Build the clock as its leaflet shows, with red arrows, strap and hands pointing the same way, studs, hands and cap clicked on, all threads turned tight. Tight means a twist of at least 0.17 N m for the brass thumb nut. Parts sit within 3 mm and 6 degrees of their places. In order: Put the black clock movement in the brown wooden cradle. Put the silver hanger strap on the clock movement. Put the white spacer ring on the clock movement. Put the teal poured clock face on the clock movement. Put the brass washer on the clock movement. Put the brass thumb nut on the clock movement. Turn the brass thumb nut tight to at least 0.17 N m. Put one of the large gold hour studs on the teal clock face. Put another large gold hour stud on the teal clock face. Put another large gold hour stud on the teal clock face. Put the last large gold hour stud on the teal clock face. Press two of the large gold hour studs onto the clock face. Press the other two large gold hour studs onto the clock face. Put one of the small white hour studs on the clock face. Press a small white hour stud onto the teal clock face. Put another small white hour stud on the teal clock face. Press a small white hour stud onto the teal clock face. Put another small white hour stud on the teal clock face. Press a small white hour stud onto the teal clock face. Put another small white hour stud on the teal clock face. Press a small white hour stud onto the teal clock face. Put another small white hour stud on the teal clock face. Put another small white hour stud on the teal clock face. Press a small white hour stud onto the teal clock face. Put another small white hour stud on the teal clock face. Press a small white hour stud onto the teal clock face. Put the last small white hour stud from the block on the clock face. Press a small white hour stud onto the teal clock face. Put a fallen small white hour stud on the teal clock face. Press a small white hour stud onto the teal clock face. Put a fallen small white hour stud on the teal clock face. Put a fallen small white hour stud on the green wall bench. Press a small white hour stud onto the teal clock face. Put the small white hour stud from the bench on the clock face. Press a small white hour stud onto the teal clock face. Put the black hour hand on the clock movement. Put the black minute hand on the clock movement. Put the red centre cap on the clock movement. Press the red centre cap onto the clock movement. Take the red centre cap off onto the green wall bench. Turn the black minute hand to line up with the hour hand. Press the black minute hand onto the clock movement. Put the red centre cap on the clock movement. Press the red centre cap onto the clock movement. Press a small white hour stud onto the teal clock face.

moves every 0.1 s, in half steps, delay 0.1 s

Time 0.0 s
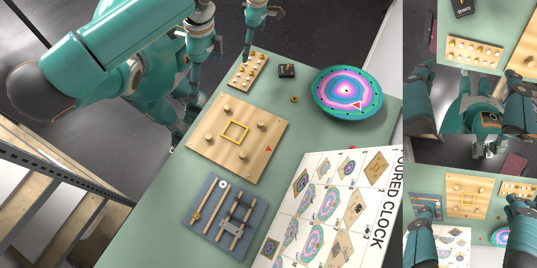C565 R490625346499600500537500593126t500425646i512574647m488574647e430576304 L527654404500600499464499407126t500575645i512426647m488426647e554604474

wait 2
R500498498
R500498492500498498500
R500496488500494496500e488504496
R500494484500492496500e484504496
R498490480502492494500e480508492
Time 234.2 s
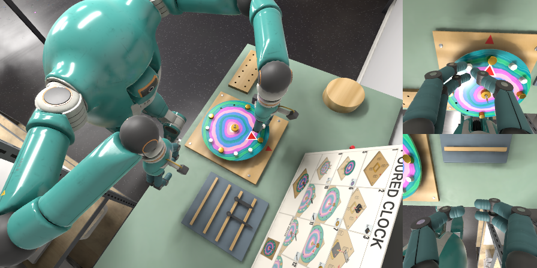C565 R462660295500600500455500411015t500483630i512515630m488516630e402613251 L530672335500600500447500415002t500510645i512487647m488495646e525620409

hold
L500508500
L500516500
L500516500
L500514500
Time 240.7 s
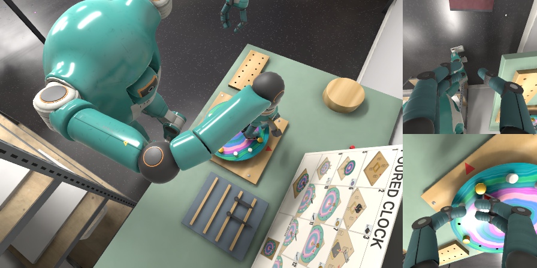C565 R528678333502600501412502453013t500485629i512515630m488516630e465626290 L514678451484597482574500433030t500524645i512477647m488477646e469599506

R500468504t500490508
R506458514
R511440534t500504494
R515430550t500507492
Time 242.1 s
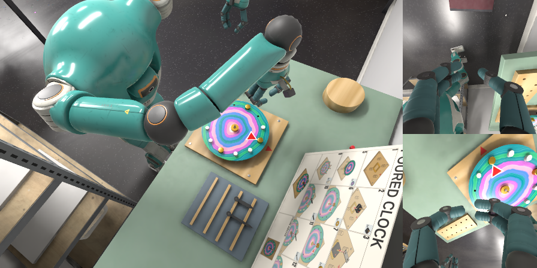C565 R532654347500600500411500453015t500483630i512515630m488516630e471612307 L514678450484597482574500433030t500524645i512477647m488477646e469599506

B498500500
B490500500
B477500500
B463500500
R492494504 B452500500
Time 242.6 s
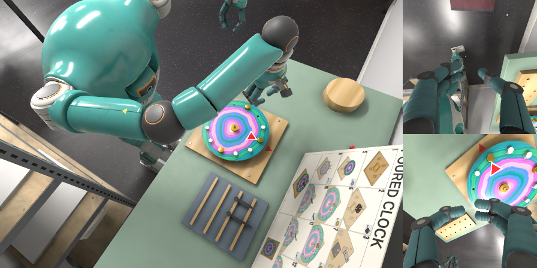C565 R529655349500600501411500454015t500483630i512515630m488516630e467612309 L511678452483597482574501433030t500524645i512477647m488477646e465599508

B443500500
B440500500
B441500500
B445500500
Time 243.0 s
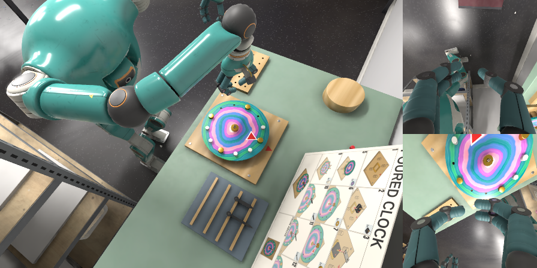C565 R508654360500600500411500453015t500483630i512515630m488516630e446612319 L489678463484597482574500433030t500524645i512477647m488477646e444599519

B453500499
B464500499
B478500500
B492500500
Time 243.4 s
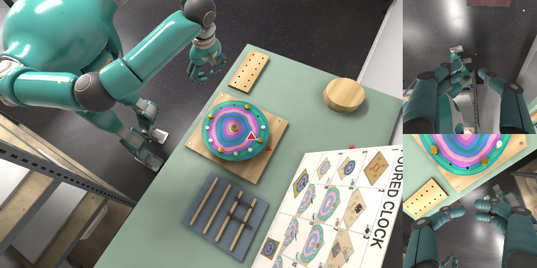C565 R488654370501600500411501454015t500483630i512515630m488516630e427612329 L470678473484597482574500433030t500524645i512477647m488477646e426599528

B498501495
B496503487
B491505477
B487506468
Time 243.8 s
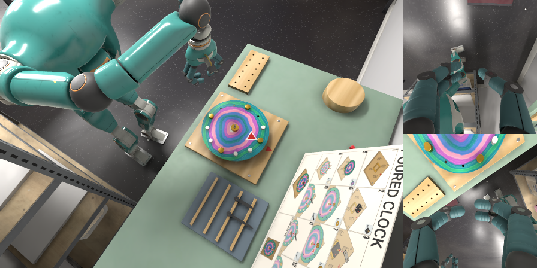C565 R486655368500600500411500455015t500483630i512515630m488516630e424612330 L470678472483597483573500432030t500524645i512477647m488477646e425599529

B483508460
B480510452
B477511444
B475513438
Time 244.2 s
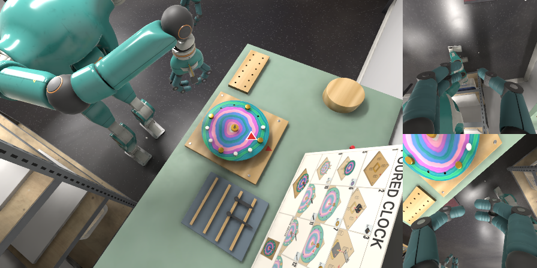C565 R475655360500600500406500466015t500483630i512515630m488516630e409612329 L471678465481597485564500424030t500524645i512477647m488477646e434599527

B473514432
B471515428
B470517423
B469518420
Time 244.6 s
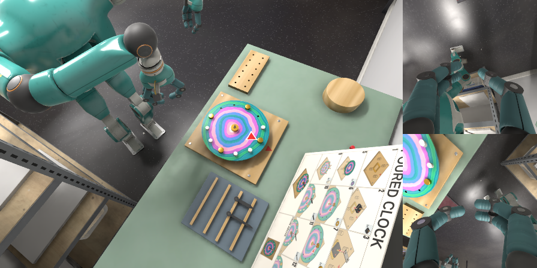C565 R455654349500600500401500485015t500483630i512515630m488516630e383612331 L472678452479597489548500412030t500524645i512477647m488477646e447599520

B468518419
B467517418
B468517419
B469517420
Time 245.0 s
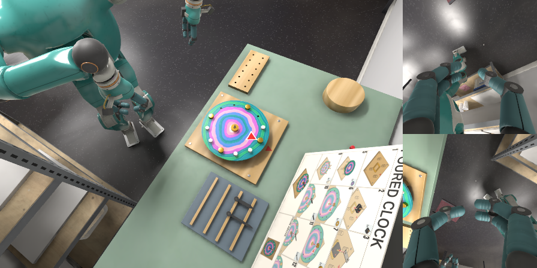C565 R428654341500600500400500510015t500483630i512515630m488516630e354612341 L469678437477597494525500403030t500524645i512477647m488477646e462599509

B470517422
B471516426
B472515429
B473514434
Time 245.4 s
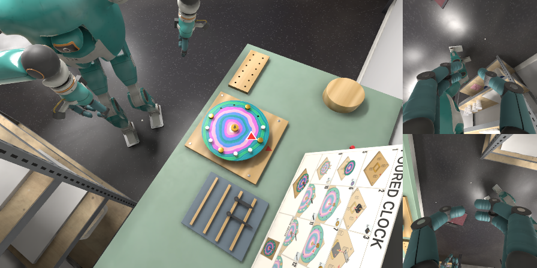C565 R400654340501600500406500533015t500483630i512515630m488516630e329612357 L463678423476597500502500400030t500524645i512477647m488477646e473599495

B476513441
B479511448
B482509455
B485507463
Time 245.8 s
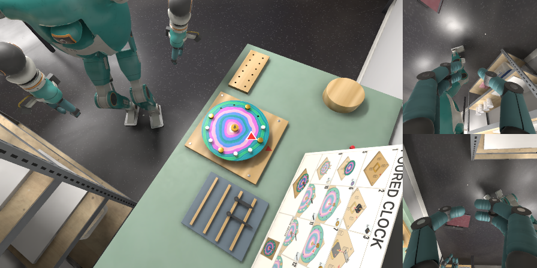C565 R380654344501600500413500550015t500483630i512515630m488516630e312612373 L457678414476597504483500401030t500524645i512477647m488477646e480599482

B489505471
L500500500 B493504481
B496502490
hold
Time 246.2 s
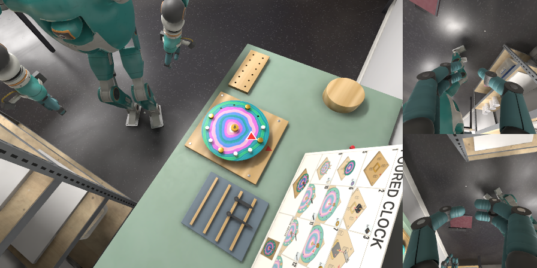C565 R369654346501600500418500557015t500483630i512515630m488516630e305612382 L453678410477597506474500403030t500524645i512477647m488477646e482599476

hold
hold
hold
hold
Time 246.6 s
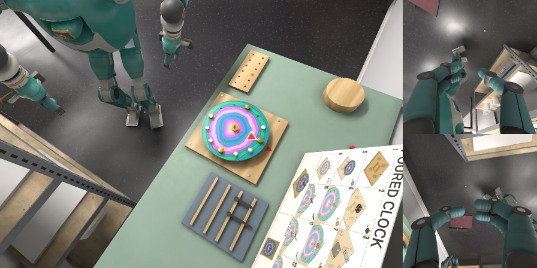C565 R369654346500600500418500558015t500483630i512515630m488516630e305612383 L452678410477597506474500403030t500524645i512477647m488477646e482599475

R500502500 L500502500
R500508500e500508498 L500508500e496498496
R500518500e498518496 L500516500e492500494
R500526500502500500500e498526492 L500522500e490504494
R500530498e496532492 L500528502502500500500e488510494
